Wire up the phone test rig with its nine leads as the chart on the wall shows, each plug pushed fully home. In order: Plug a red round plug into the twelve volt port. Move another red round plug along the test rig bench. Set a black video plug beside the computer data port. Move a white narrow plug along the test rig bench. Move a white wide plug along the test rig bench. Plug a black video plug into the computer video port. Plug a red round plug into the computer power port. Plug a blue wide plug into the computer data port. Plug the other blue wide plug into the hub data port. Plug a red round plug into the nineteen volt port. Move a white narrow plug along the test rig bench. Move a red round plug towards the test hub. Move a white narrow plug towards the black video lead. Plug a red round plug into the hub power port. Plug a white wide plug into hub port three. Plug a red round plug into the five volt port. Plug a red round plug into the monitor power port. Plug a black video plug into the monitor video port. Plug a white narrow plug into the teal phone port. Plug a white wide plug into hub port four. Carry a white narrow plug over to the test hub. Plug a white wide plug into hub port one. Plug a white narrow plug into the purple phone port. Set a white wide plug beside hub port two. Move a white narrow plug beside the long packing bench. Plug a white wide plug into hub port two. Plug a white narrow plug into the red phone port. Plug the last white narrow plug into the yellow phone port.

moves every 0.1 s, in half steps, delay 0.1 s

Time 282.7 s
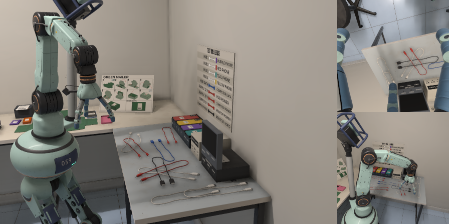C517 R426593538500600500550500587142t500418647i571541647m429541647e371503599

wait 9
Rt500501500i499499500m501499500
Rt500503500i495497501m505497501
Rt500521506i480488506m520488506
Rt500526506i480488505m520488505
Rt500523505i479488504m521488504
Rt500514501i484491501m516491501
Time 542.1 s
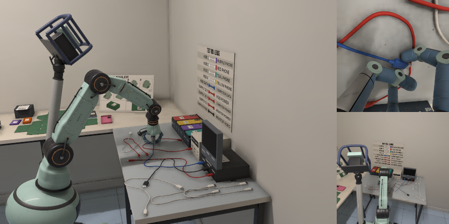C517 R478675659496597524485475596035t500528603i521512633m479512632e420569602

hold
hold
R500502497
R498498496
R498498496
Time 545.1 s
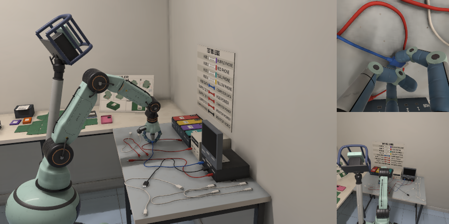C517 R477669659496597524485476596023t500528602i514505636m486505636e417567601

R500478500t500500498
R500490500
hold
hold
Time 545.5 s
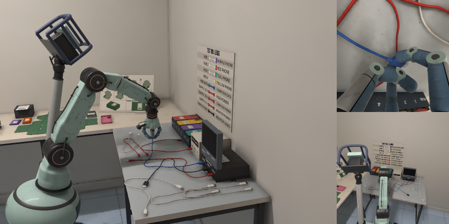C517 R477665659496597523485476596023t500528600i514505636m486505636e416566600

hold
R500484500500510500500
R504468498500524500500
R521464491500542500500
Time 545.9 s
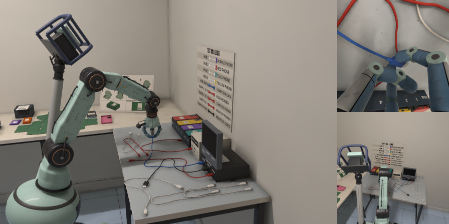C517 R478661659498597524493476597023t500528600i514505636m486505636e414565599

R543470484500560500500
R554484480500568500500
R556496476500570500500
R556504476500572500500
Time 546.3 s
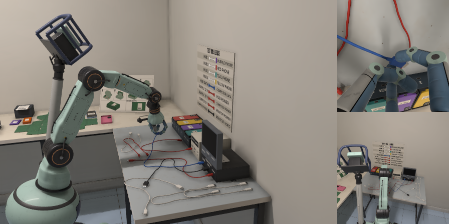C517 R488657655509597522539476589023t500528600i514505636m486505637e414565598

R555508478500572500500
R557508479500570500500
R558506478500570497500
R560508479500568497500
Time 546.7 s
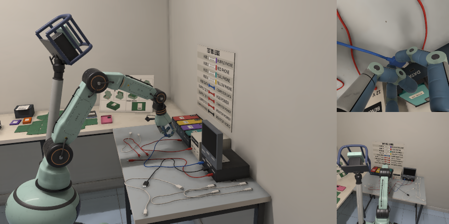C517 R501659649519597514579476556023t500528600i514505636m486505637e419568600

R557508479500562500500
R547506482500546500500
R535504486498530499500
R517502493
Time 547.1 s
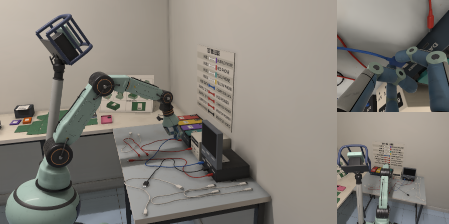C517 R512660645523597506594476525023t500528600i514505636m486505637e425573602

hold
R500500500501500498500
hold
hold
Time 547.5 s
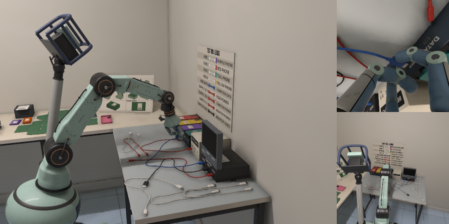C517 R512660645524597506594475524023t500528600i514505636m486505637e425573602

R500504510498500499500
R496508522497498498500
R494516535496494495500
R496522544496492492500
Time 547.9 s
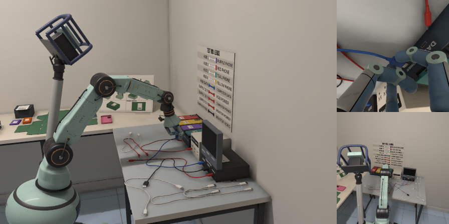C517 R512662649526597505593474526023t500528600i514505636m486505637e425574604

R496526546494492491500
R500526542494492491500
R505524528496494492500
R508520513498496496500
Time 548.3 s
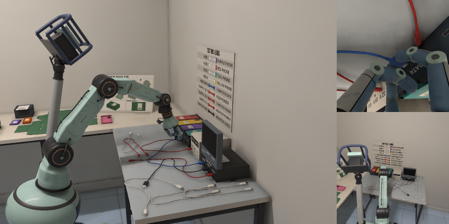C517 R512668658531595503590470532023t500528600i514505636m486505637e427577609

R506512502
hold
hold
hold
R508498499502500497500t500500502
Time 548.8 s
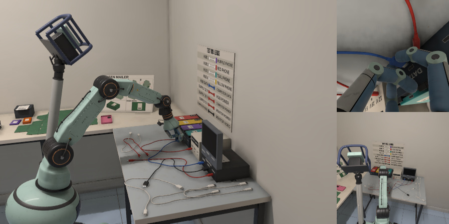C517 R513669658532595503589469533023t500528600i514505636m486505637e428578610

R514498498504498498500
R514500500
R513500502501500498500
R512500504t500500498
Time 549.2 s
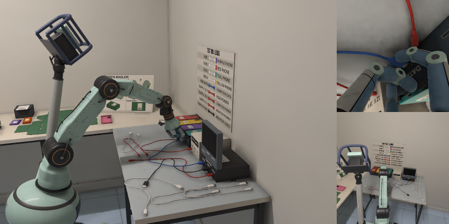C517 R516669658533594505589468533023t500528602i514505636m486505637e429579609

R510500503
R507500500502500494500
R506500502503500485500
R504500501504500481500
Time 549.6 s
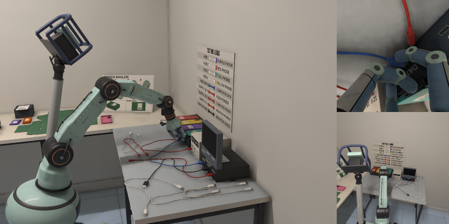C517 R518669658536593505587464533022t500528600i514503636m486504636e428578609

R503500502504500484500
R503500502504500491500
hold
hold
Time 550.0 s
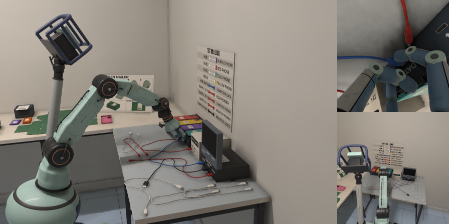C517 R518669659545589508584455532022t500528600i513503635m485503636e426576608

hold
Ri489499499m511499500
Ri488498498m511499499
Rm511499498
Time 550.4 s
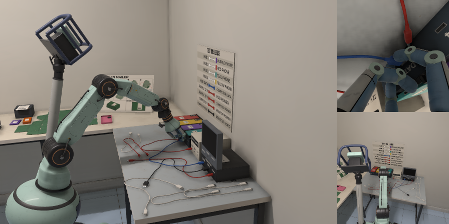C517 R518669659545589508583455531021t500528600i513502638m486502639e426576608

hold
Rt500500501m511501496
hold
Rt500500501
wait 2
R503498502500500497500
